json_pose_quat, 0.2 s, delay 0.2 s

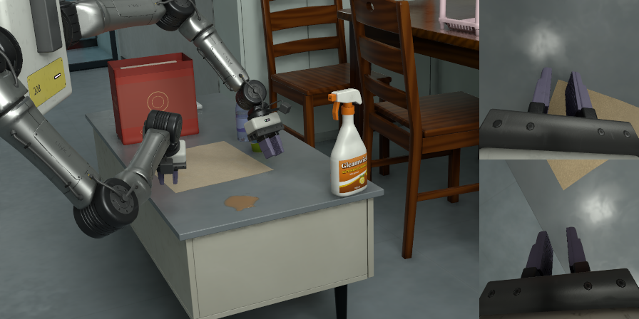R 284 204 79, -12 44 -89, 98 18 -4, 22. L 533 444 55, 35 -36 -86, -71 -70 0, 22. Base. Camera 703 -1496 714, -13 94 -33, 99 11 -7
{"right": {"position": [0.284, 0.204, 0.079], "rotation": [0.193, -0.624, -0.745, -0.134], "gripper": 0.022}, "left": {"position": [0.533, 0.444, 0.055], "rotation": [0.101, 0.891, -0.371, 0.240], "gripper": 0.022}, "base": [0.000, 0.000, 0.000]}

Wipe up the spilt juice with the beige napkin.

{"right": {"position": [0.273, 0.288, 0.058], "rotation": [0.212, -0.556, -0.791, -0.144]}, "left": {"position": [0.534, 0.444, 0.055]}}
